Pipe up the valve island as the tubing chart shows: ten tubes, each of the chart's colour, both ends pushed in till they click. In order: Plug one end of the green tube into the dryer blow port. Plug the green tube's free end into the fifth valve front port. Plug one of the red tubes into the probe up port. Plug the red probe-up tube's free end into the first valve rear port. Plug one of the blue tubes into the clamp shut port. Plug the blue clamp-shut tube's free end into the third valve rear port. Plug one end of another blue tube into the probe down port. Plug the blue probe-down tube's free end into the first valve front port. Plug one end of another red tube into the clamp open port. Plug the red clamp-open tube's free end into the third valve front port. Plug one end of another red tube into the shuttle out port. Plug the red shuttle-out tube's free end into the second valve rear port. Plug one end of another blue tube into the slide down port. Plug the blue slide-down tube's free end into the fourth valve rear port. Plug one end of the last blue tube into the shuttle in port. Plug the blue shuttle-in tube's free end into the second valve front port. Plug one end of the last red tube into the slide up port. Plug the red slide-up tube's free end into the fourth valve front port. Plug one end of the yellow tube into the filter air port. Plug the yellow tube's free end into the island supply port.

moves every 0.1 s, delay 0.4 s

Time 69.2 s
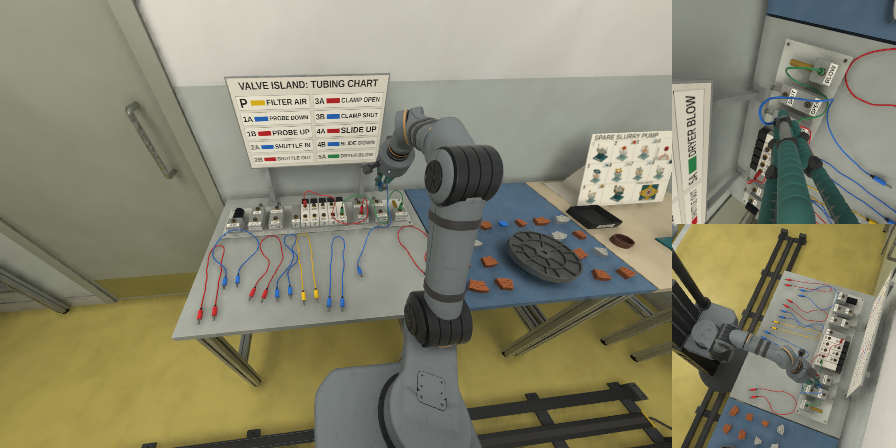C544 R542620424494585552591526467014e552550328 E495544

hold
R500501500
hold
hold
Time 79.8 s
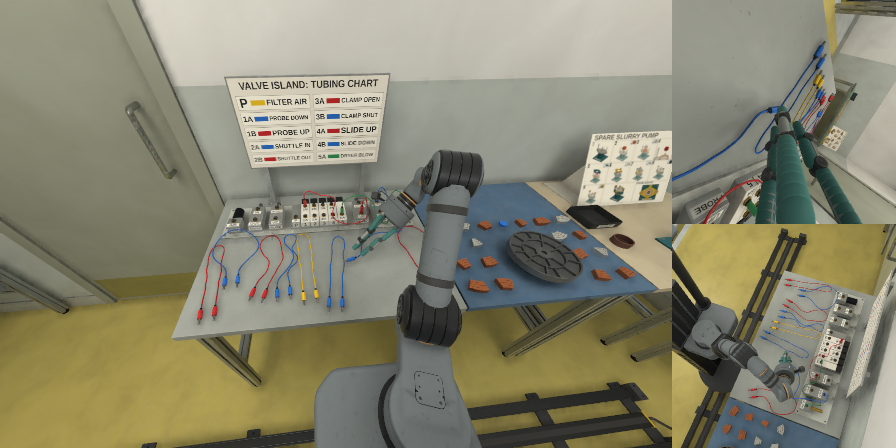C544 R518646368430563466509461408027e560563349 E495544

hold
hold
hold
hold
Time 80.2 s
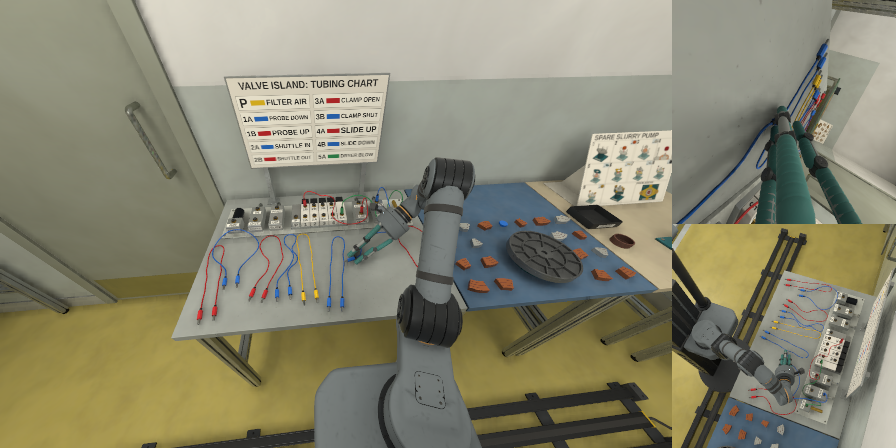C544 R516652367425556464512459410027e562569354 E495544

R500502501500500499490
R500503501500500499490
R500502500500500500490
R500501498500500500479
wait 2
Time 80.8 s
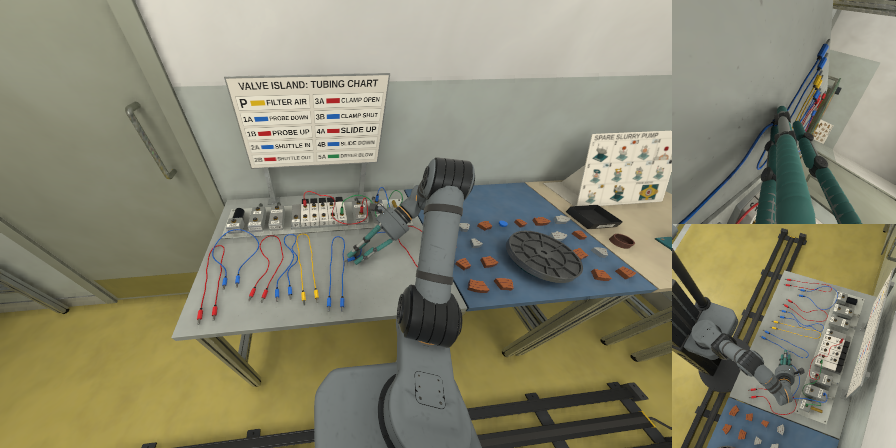C544 R516653368426557465512459410020e562569354 E495544

hold
hold
hold
hold
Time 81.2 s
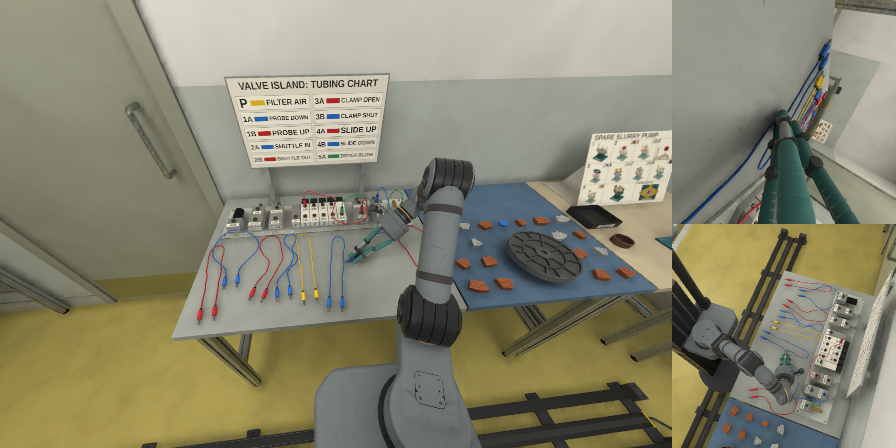C544 R516653367425557465512459410015e562569354 E495544

hold
hold
hold
R500484501501498498500
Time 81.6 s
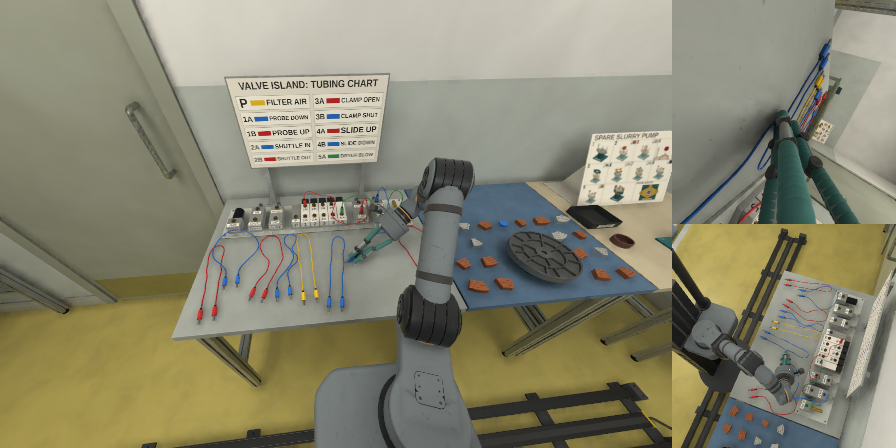C544 R516653367426557465512459410014e562569354 E495544

R499468502502496495500
R497460503504493492500
R495460505506490489500
R493463510507488488500
R491467513507488488500
R490473517508488488500
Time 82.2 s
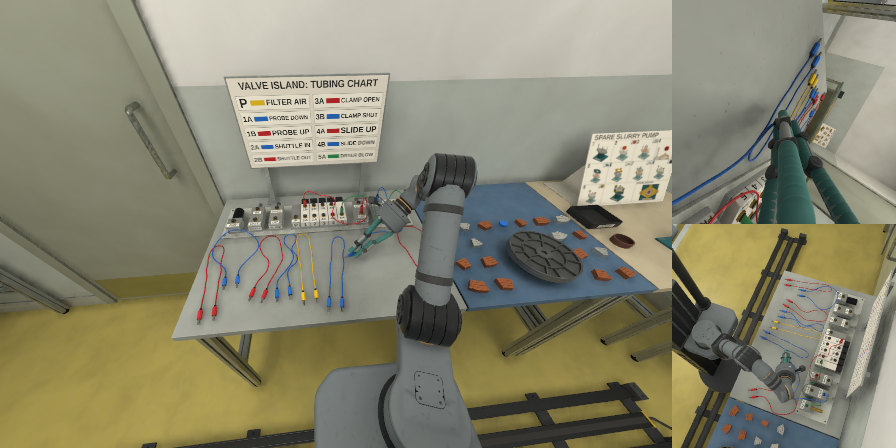C544 R515640368434565463515463408014e557562348 E495544

R489477520509488489500
R488482521509488489500
R487486522510488489500
R487490522511488490500
